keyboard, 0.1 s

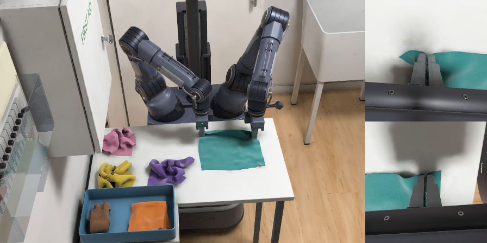R 14 1273 1363, 0 100 3, -3 -3 100, 2. L 223 1273 1343, -1 100 3, 3 3 -100, 2. Base. Camera 2169, -3 66 75, 100 5 0

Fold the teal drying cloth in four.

R> x2 L> w1 x2
